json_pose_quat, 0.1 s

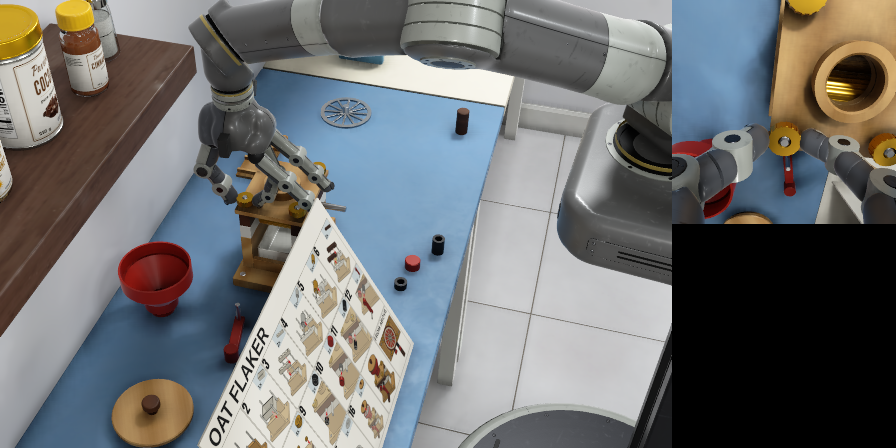R 638 132 168, -1 -1 -100, -98 -17 2, 23, tips 0 -24 176, 30 124 157, 0 22 178, -30 124 157. Base. Camera 89 1090 1098, 28 -68 -67, -93 -38 -1
{"arm": {"position": [0.638, 0.132, 0.168], "rotation": [0.007, 0.766, -0.643, -0.003], "gripper": 0.023, "thumb": [0.000, -0.024, 0.176], "index": [0.030, 0.124, 0.157], "middle": [0.000, 0.022, 0.178], "ring": [-0.030, 0.124, 0.157]}, "base": [0.000, 0.000, 0.000]}

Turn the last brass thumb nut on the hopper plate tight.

{"arm": {"position": [0.638, 0.132, 0.167], "rotation": [0.007, 0.766, -0.643, -0.002], "gripper": 0.005, "thumb": [0.000, -0.001, 0.166], "index": [0.030, 0.117, 0.163], "middle": [0.000, -0.015, 0.160], "ring": [-0.030, 0.118, 0.163]}}
